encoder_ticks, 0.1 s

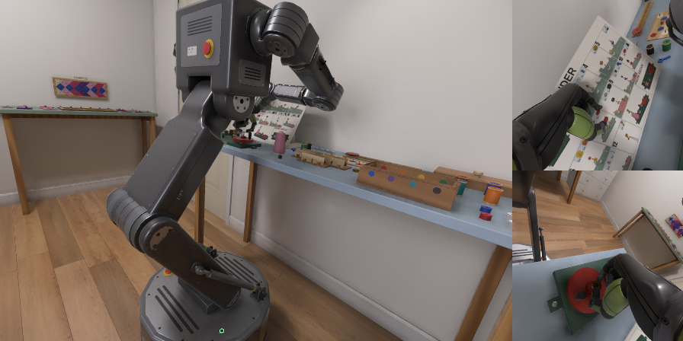R joints 65 3 -86 93 91 -66 -46, 279 148 858, -1 0 -100, -64 77 0, 6, tips 17 31 107, 18 61 108, 6 44 66, -10 41 60, -22 40 54. L joints 55 63 -44 109 81 -71 -2, 484 263 995, 1 0 -100, -77 64 0, 13, tips 15 -27 124, 15 -67 125, 6 -44 74, -10 -41 66, -21 -40 60. Torso joints 423. Base. Camera -481 -636 1005, 71 64 -28, 69 -72 9
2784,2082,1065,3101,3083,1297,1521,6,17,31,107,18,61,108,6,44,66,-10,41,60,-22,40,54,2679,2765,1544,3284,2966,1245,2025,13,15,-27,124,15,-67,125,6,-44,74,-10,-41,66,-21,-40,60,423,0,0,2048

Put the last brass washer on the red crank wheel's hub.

2783,2086,1063,3107,3080,1298,1524,0,18,34,105,19,58,107,6,44,66,-11,41,60,-21,40,54,2679,2765,1544,3284,2966,1244,2025,12,15,-27,124,15,-67,125,6,-44,74,-10,-41,66,-21,-39,59,423,0,0,2048
